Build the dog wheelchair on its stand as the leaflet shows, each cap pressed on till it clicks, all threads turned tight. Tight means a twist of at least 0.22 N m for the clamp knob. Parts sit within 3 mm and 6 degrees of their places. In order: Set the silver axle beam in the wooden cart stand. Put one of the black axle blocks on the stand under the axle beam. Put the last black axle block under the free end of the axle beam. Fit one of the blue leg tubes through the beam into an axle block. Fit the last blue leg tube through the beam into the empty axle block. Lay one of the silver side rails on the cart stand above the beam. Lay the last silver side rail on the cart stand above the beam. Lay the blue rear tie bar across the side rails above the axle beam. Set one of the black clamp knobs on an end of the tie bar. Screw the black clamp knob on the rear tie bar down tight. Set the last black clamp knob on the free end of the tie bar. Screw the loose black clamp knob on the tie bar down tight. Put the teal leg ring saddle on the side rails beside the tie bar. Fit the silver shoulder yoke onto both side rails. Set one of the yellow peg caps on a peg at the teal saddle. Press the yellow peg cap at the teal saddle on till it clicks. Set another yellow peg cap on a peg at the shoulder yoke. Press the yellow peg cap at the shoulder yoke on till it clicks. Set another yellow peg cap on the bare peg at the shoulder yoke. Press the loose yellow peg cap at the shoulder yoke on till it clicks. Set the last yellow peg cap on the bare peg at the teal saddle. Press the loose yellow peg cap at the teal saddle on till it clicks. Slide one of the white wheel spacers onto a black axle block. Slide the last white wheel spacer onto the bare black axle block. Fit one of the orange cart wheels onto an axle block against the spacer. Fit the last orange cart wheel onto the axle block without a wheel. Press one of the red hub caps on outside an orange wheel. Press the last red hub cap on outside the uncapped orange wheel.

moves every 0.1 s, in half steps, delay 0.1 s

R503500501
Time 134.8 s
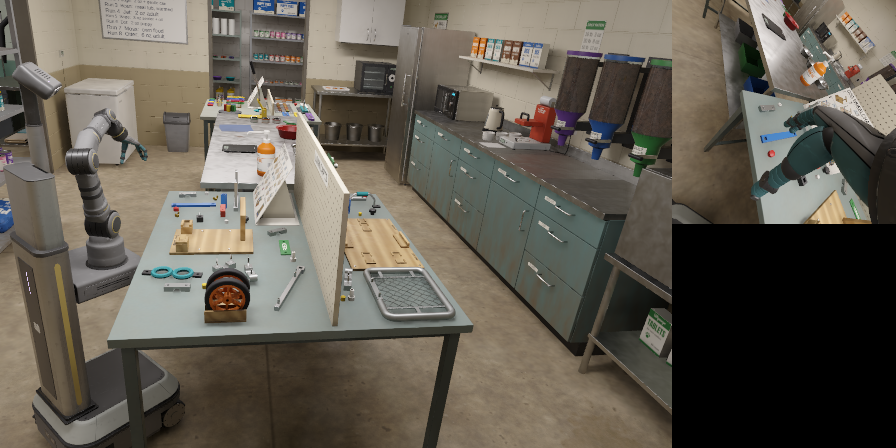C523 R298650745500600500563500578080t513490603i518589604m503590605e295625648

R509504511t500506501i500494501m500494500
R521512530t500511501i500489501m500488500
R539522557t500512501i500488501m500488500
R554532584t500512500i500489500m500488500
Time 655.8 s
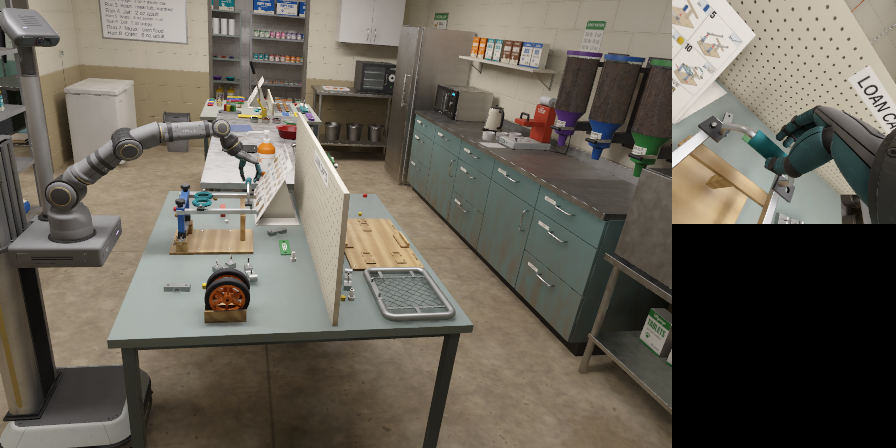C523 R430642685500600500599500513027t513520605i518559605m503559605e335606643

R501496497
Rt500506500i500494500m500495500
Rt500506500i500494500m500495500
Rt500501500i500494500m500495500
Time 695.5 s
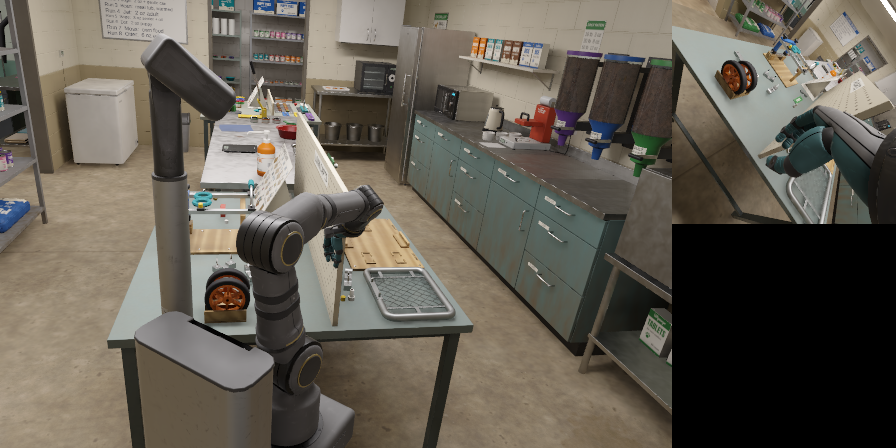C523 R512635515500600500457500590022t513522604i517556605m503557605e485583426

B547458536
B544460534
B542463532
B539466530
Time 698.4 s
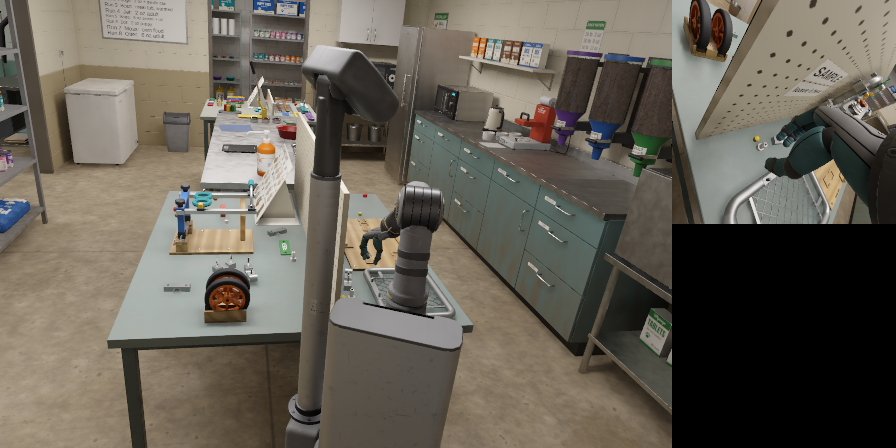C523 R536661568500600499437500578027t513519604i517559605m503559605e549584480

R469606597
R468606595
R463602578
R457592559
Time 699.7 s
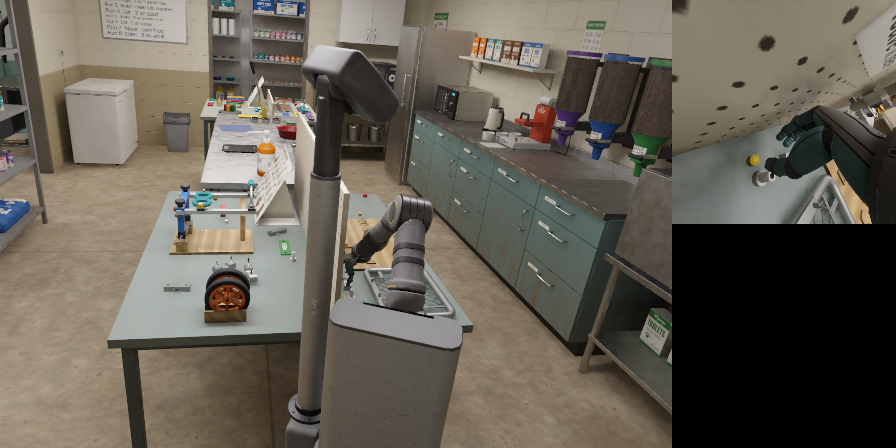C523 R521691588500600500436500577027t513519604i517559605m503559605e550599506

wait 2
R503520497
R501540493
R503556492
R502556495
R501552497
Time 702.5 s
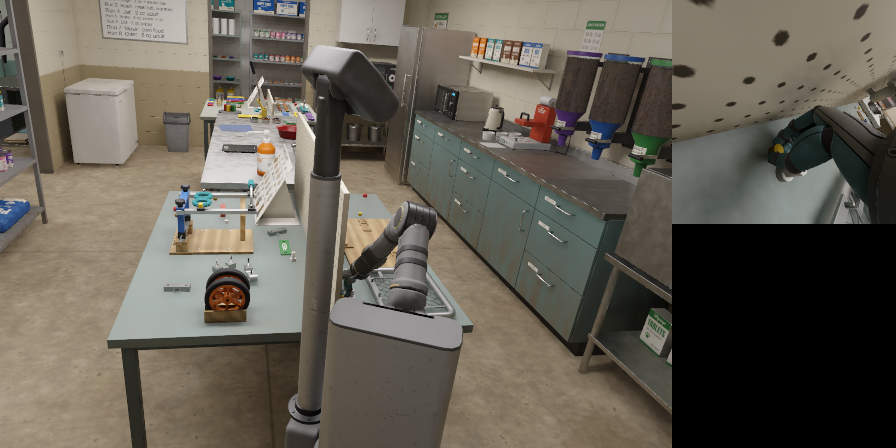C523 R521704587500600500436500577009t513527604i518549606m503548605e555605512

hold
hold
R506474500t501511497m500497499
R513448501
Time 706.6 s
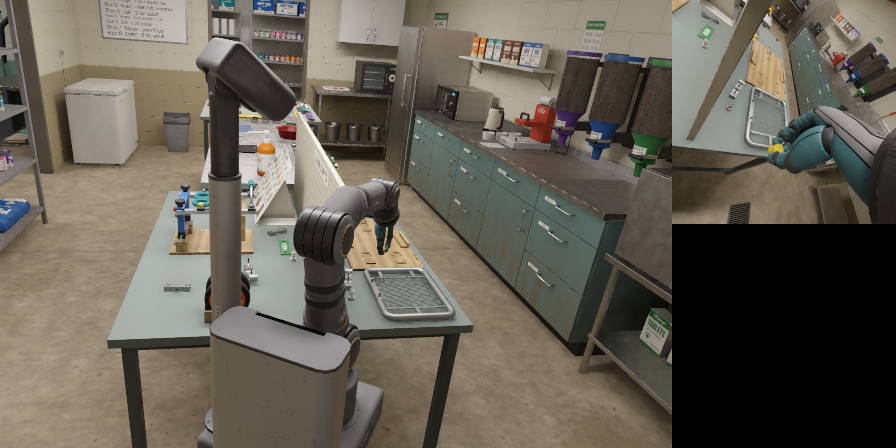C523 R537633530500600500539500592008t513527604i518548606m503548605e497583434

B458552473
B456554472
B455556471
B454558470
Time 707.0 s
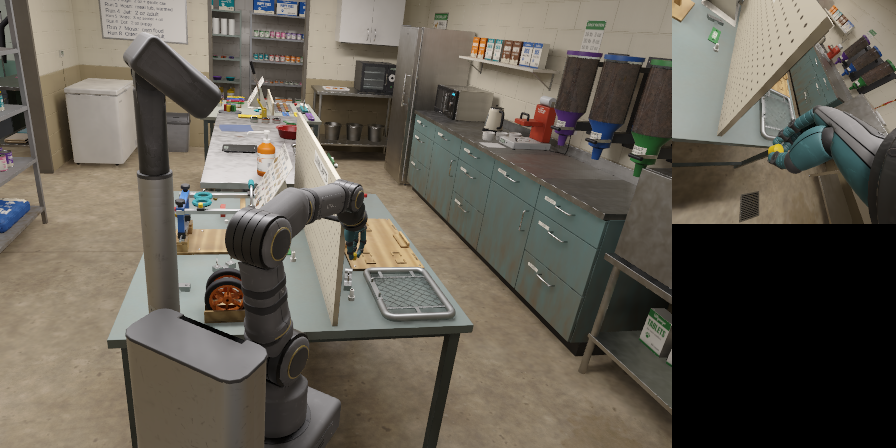C523 R515633518500600500547500588008t513527604i518548606m503548605e463583425

B453559469
B452560469
B452561469
B451561468
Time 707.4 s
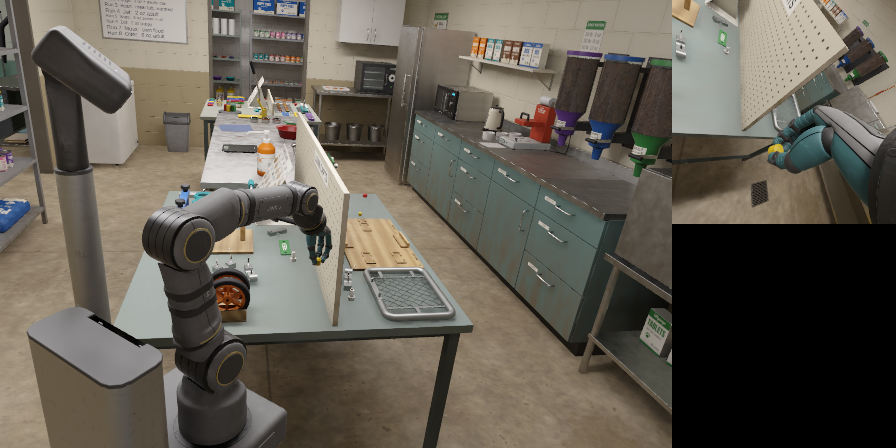C523 R492633508500600500555499583008t513527604i518548606m503548605e431583420

B451561468
B451561468
B452561469
B452560469
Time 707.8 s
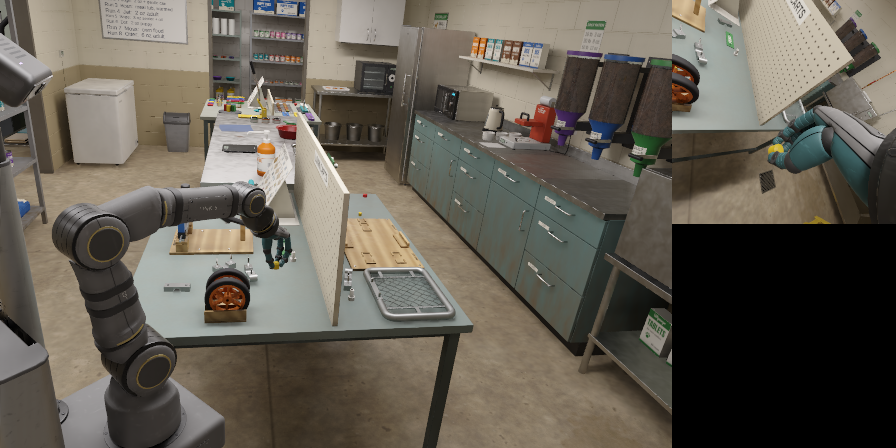C523 R468633500500600500563499578008t513527604i518548606m503548605e399583418

B453559469
B453558470
B454557471
B456555471
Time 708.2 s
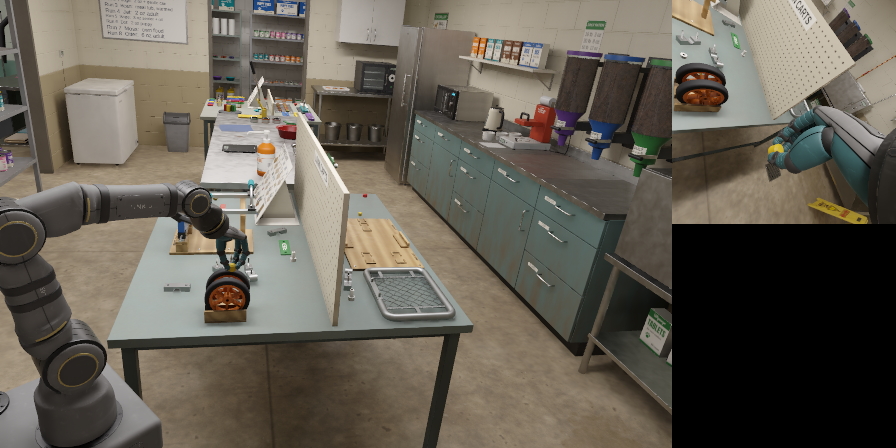C523 R446633496500600500569499573008t513527604i518548606m503548605e375583419

B458553472
B459551473
B460549475
B462546476
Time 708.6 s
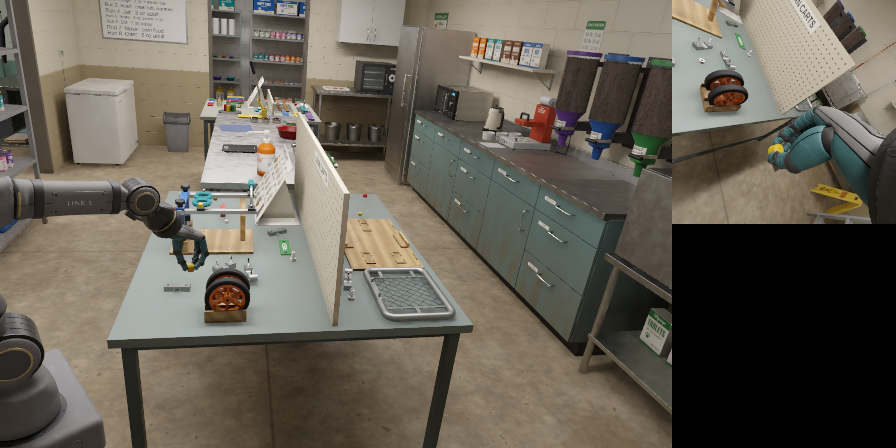C523 R421633492500600500575499566008t513527604i518548606m503548605e340583423

B465544477
B467541478
B469538480
B472534482
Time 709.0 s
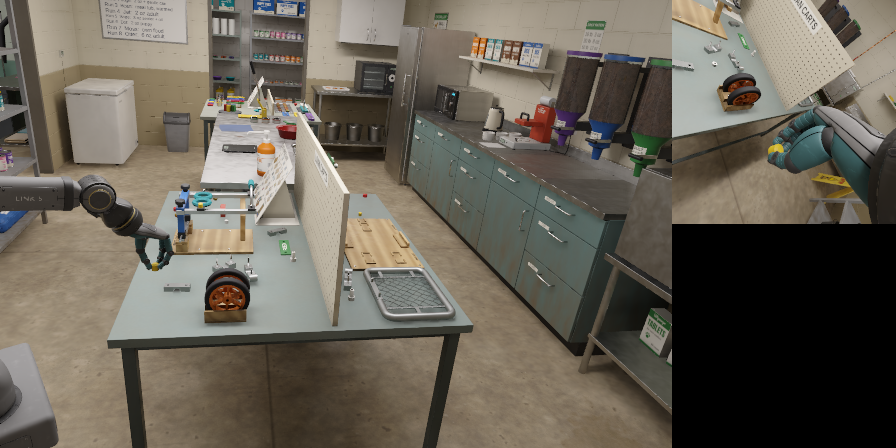C523 R403633491501600500579499561008t513527604i518548606m503548605e318583427

B475531484
B477527486
Rt502512496 B480524488
B483520489
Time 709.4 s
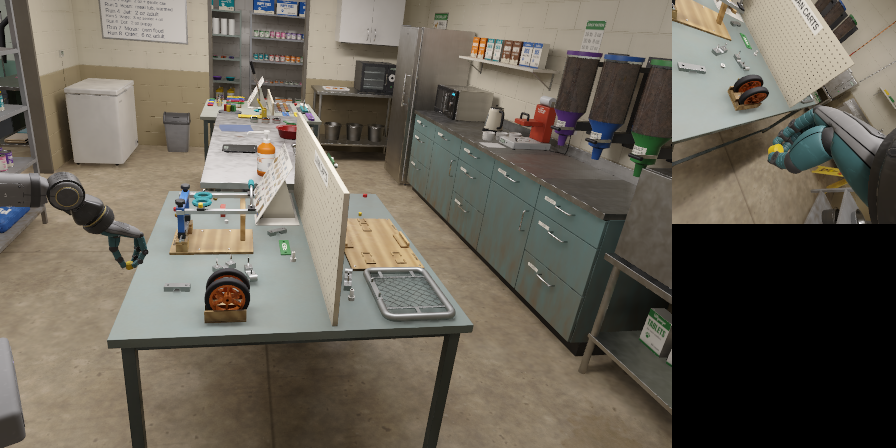C523 R391633491501600500582499558008t513527604i518548606m503548605e307583430

B487517491
B490513493
B493509496
B495505497
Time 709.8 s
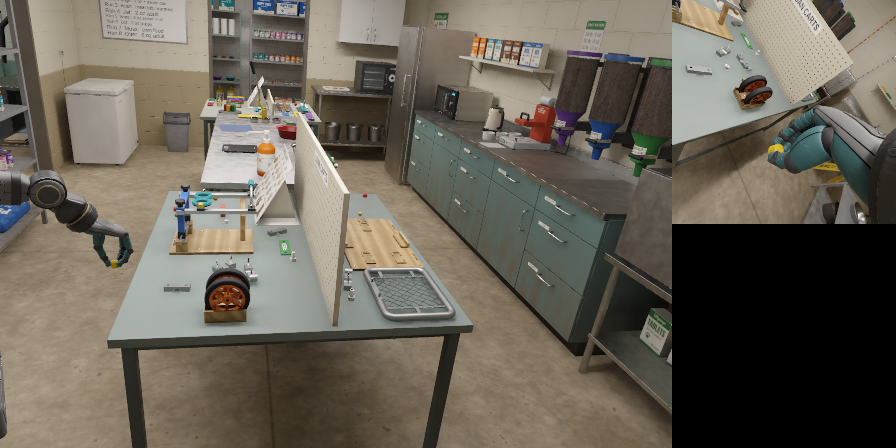C523 R384633492501600500583499556008t513527604i518549606m503548605e298583432

hold
hold
hold
hold
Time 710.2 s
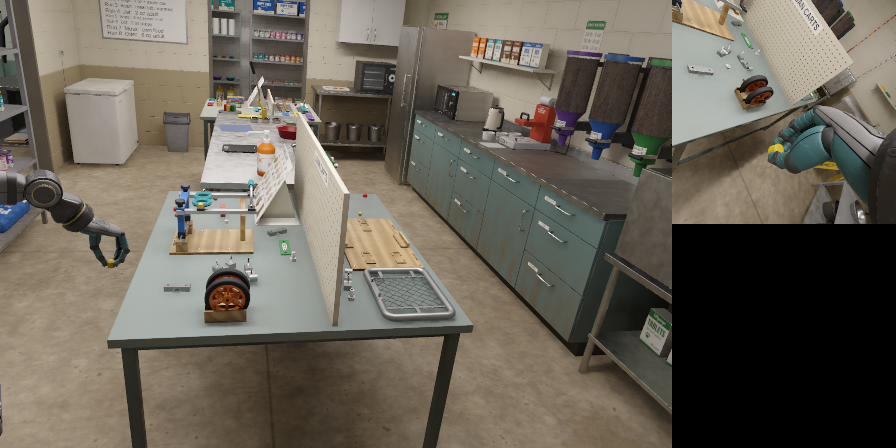C523 R383633491501600500583499555008t513527604i518549606m503548605e296583433

hold
hold
B501502499
B502507498
B503513496
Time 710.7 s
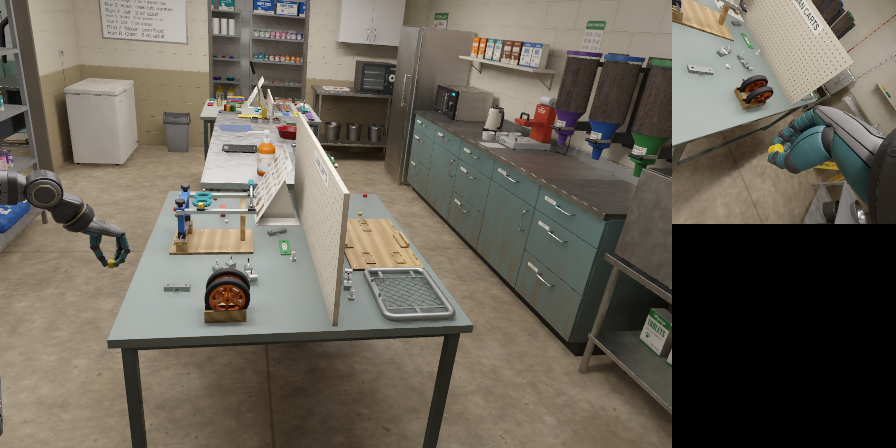C523 R383633491500600500583499555008t513527604i518549606m503548605e296583434

B505520494
B507525493
B508530491
B509535489
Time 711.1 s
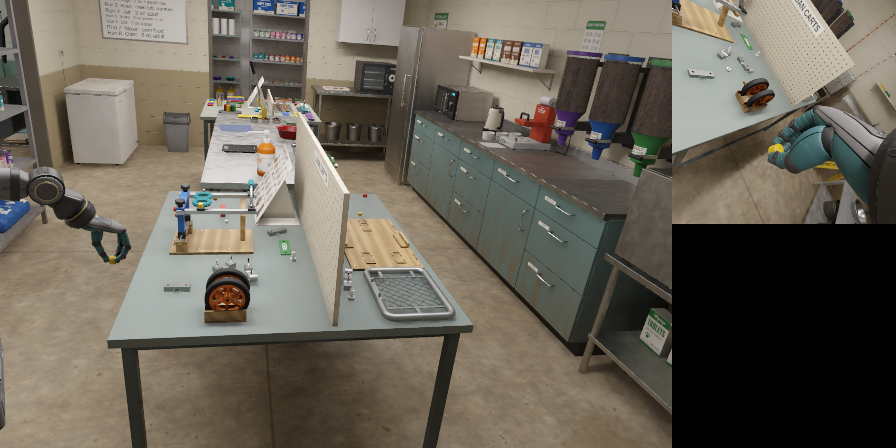C523 R381633497500600500584499554008t513527604i518549606m503548605e293583440

B511541488
B512546487
B513550485
B515554483
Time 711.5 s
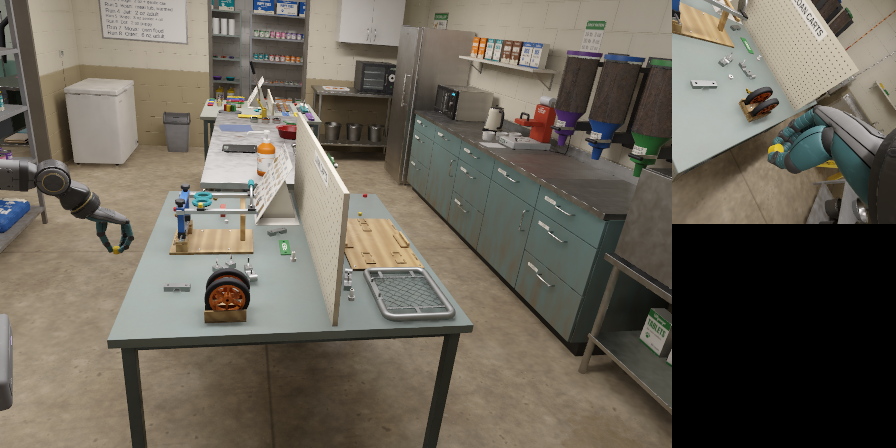C523 R378633511500600500586499551008t513527604i518549606m503548605e288583457

B516558482
B517561481
B518564481
B519567480
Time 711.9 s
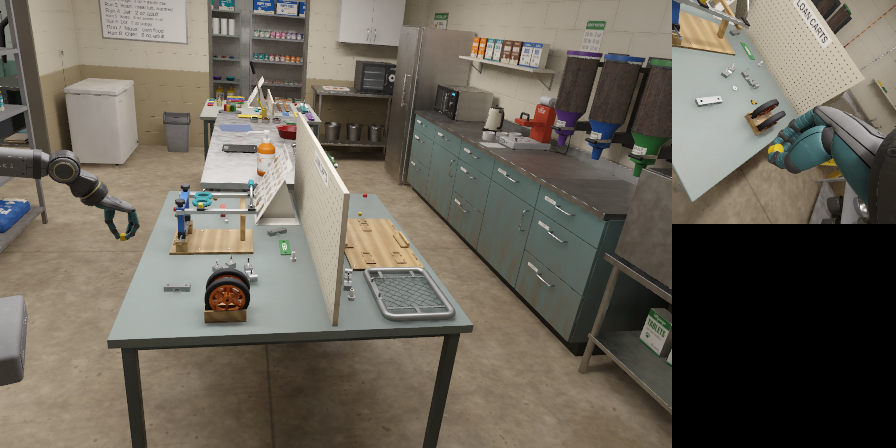C523 R374633532501600500589499546008t513527604i518549606m503548605e281583487

B519570479
B519571478
B520573478
B521574478
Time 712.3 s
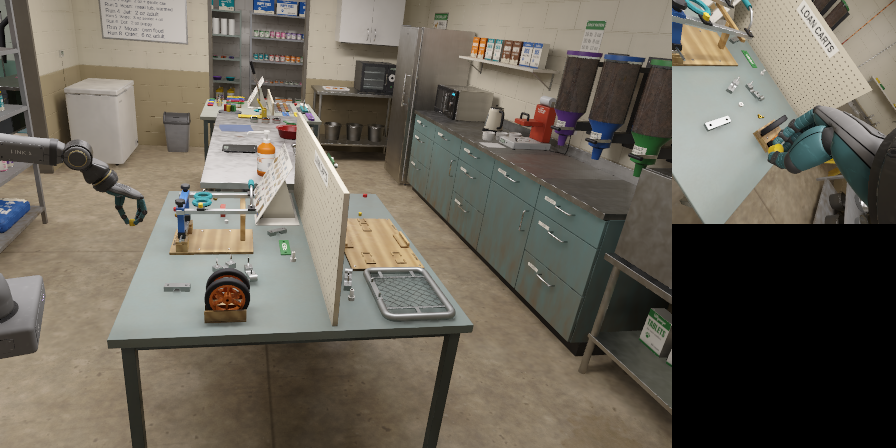C523 R371633557501600500592499540008t513527604i518549606m503548605e275583518

B521574477
B521574477
B520573478
B520573478
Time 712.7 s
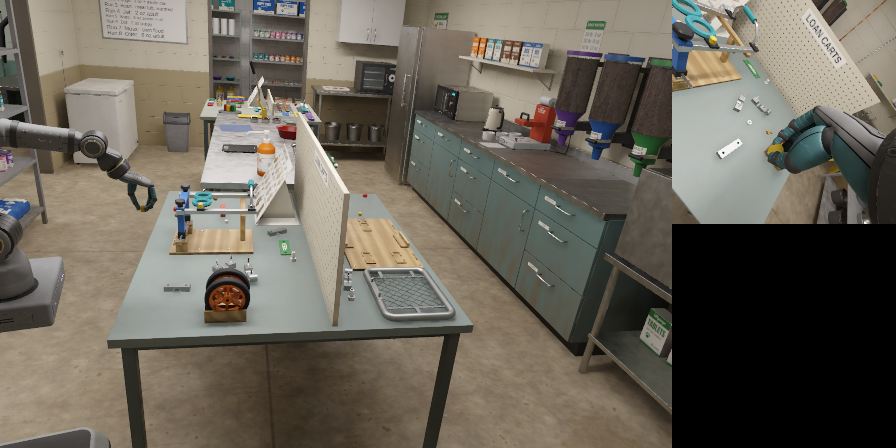C523 R370633582501600500594499534008t513527604i518549606m503548605e272583549

B520571478
B519570479
B518567480
B518565480
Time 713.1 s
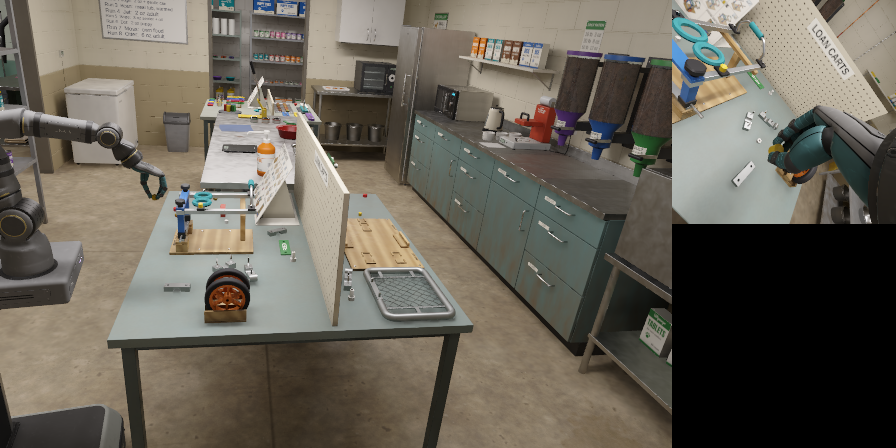C523 R370633607500600500596500528008t513527604i518549606m503548605e270583580

B517562481
B516558482
B515554484
B514550485
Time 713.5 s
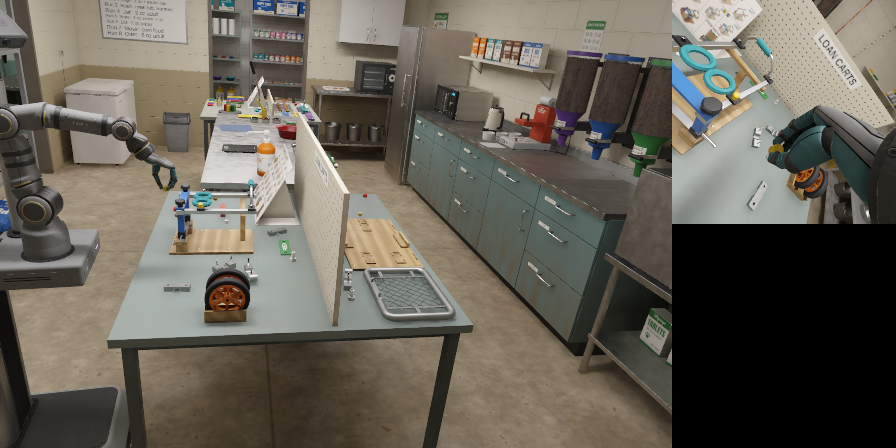C523 R372633628501600500597499523008t513527604i518549606m503548605e270583605

B512546486
B511541487
B510536489
B508531491
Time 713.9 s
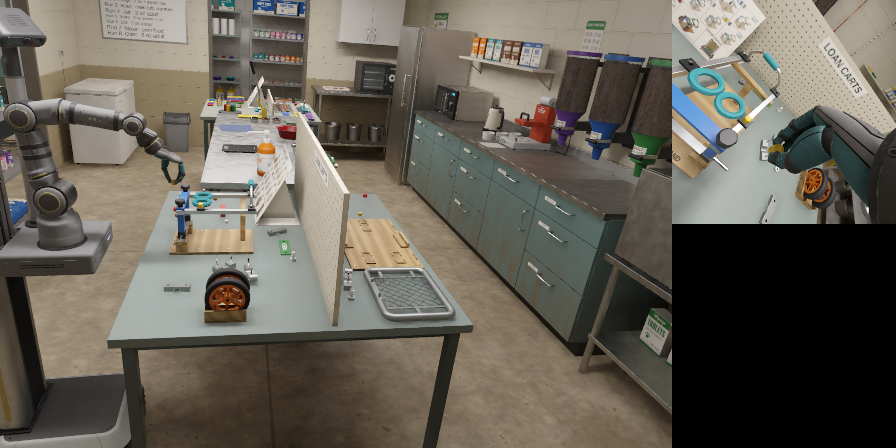C523 R374633643501600500598499519008t513527604i518549606m503548605e271583624

B506525493
B505519494
B504514496
B502508498
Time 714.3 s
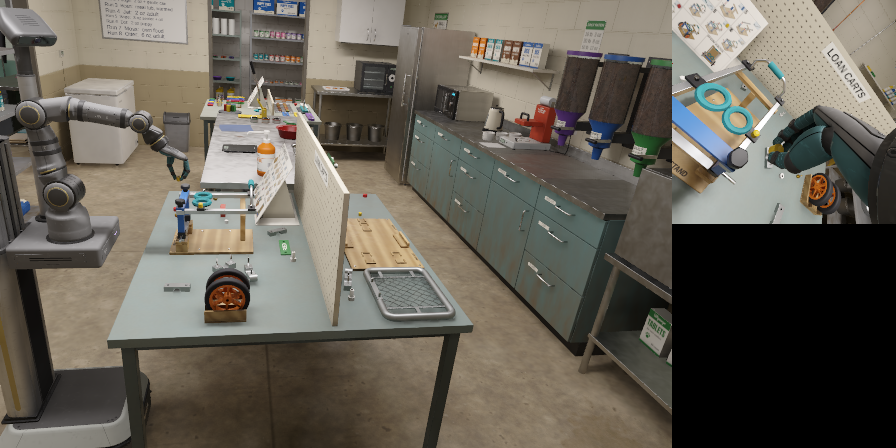C523 R375633650501600500599499517008t513527604i518549606m503548605e272583631

hold
hold
hold
hold
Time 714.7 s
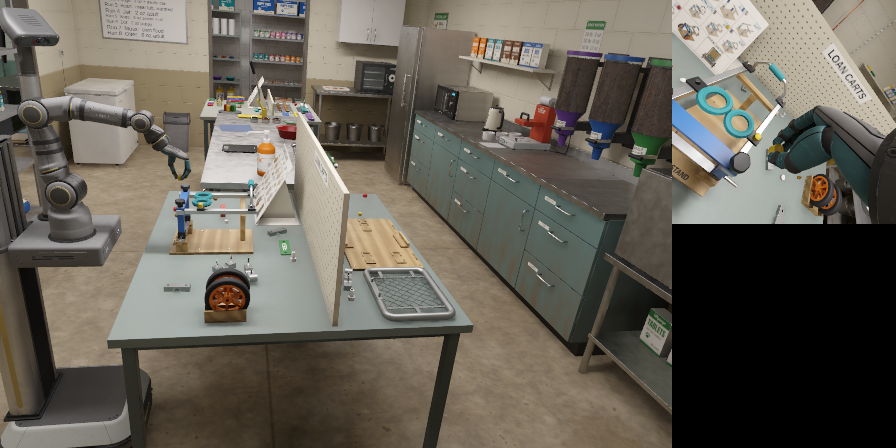C523 R375633652501600500599499517008t513527604i518549606m503548605e272583633

R523504503
R547510504
R582516509
R607522512
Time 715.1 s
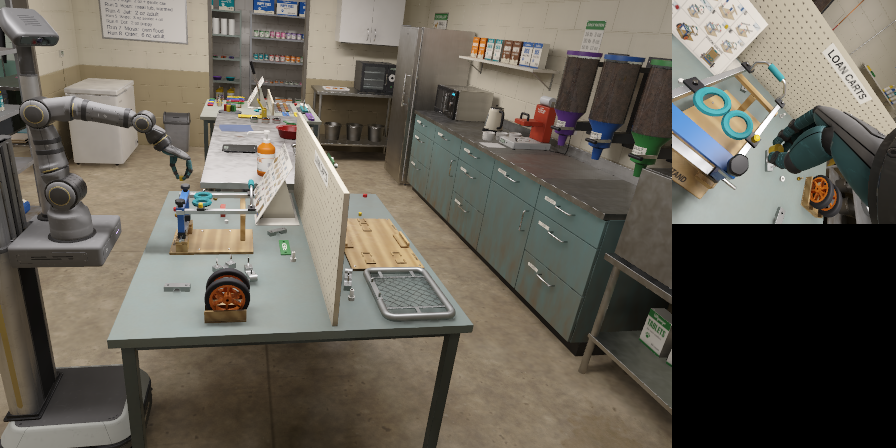C523 R379634652500600500599500517008t513527604i518549606m503548605e278582634

R625526515
R636528515
R639528516
R641528517
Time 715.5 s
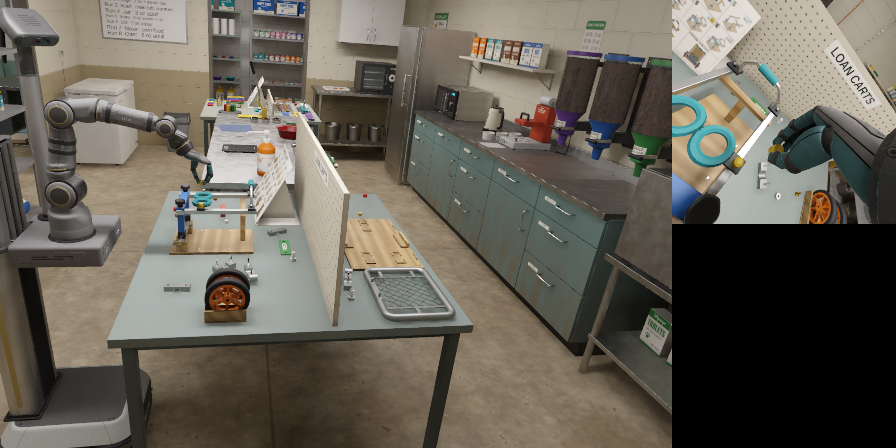C523 R399638655500600500599500517008t513527604i518549606m503548605e300583635

R641528517
R641530517
R634534516
R618540514
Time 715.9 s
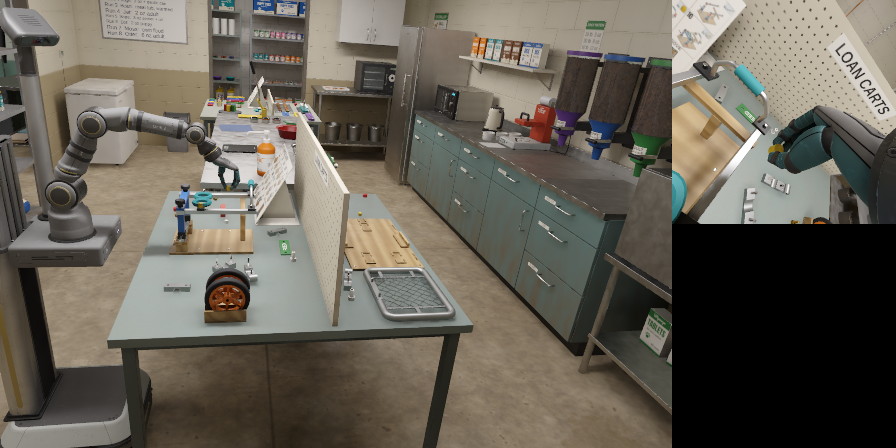C523 R422643658499600500599501517008t513527604i518549606m503548605e322593638

R586544510t500511496i499491497m500498499
R552544506499500498500
R525532503
hold
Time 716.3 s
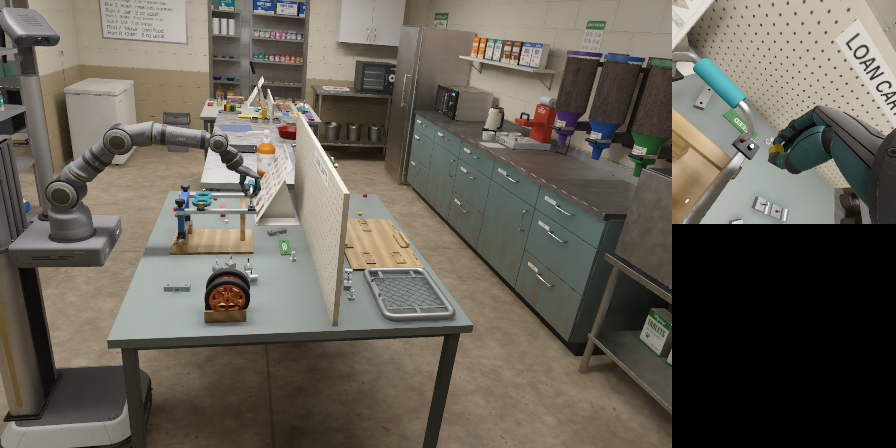C523 R436650660500600500599500517008t512528604i518548606m503549605e333602639

hold
hold
hold
hold
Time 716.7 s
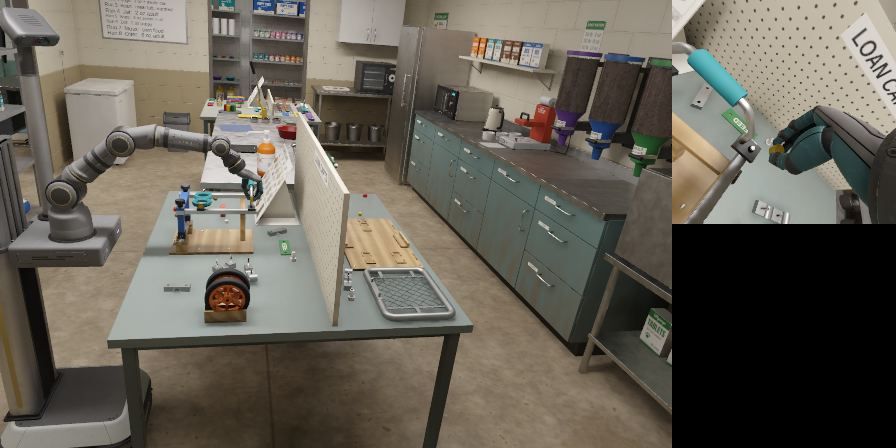C523 R436651660500600500599500517008t512528604i518548606m503549605e333603640

Rt503511497m501496499
hold
hold
R495506515
R492514527
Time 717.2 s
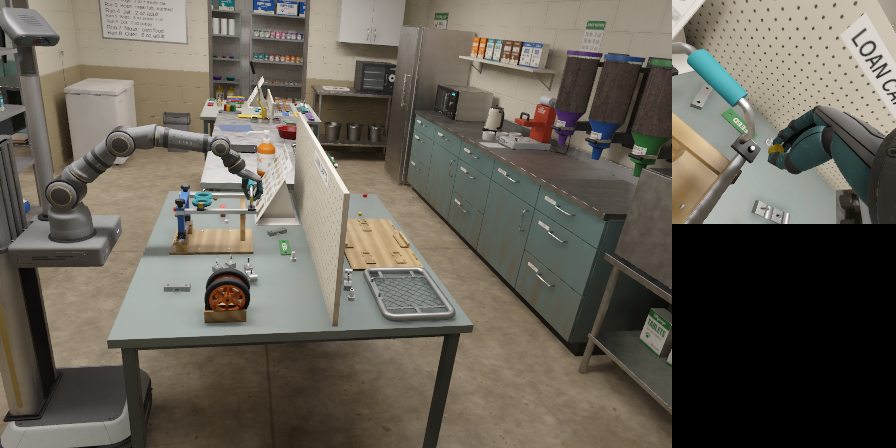C523 R436651660500600500599500517008t513527604i518548606m504548606e333603640

R491524532498502501500
R495528524
R496520512
hold
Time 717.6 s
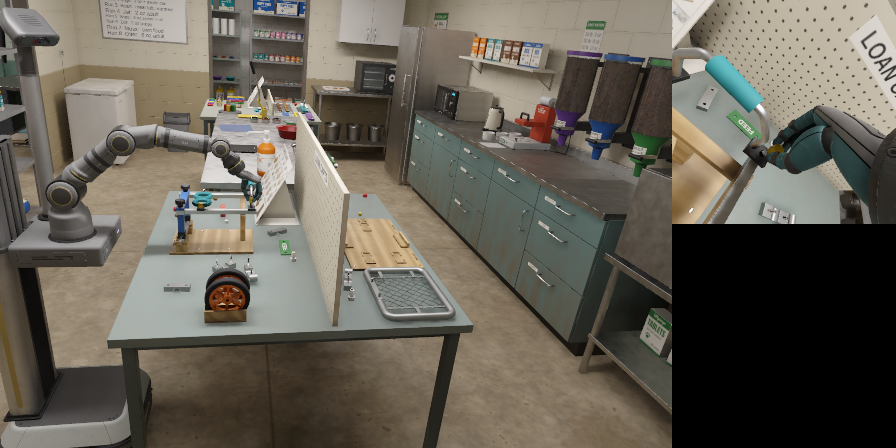C523 R435655664500600499599500516008t513527604i518548606m504548606e333603642

hold
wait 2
R501502497
R502508499
R502512499
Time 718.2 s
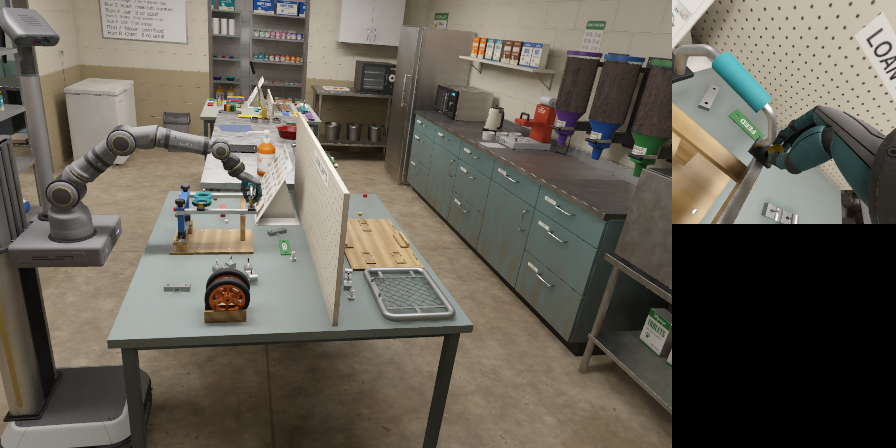C523 R435656665500600499599500516008t513527604i518548606m504548606e333603642

R500514500
R499514498499498498500
R499514498
R499514498
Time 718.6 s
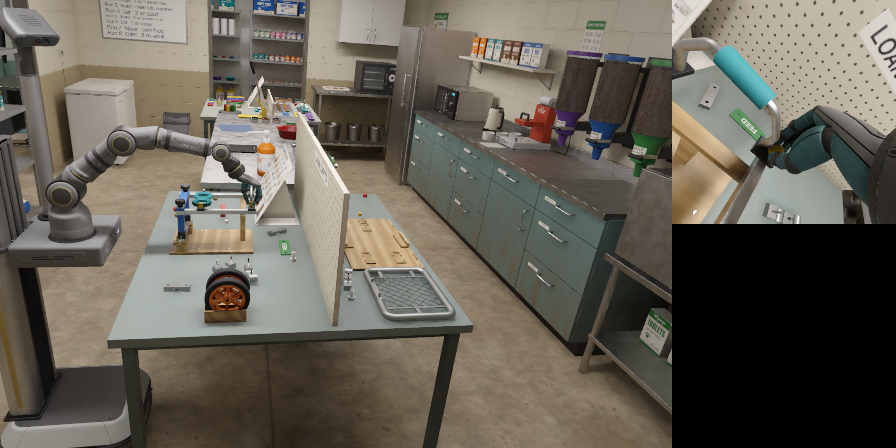C523 R435658665500600499599500516008t513527604i518548606m504548606e333603642

hold
hold
hold
R500500500
hold
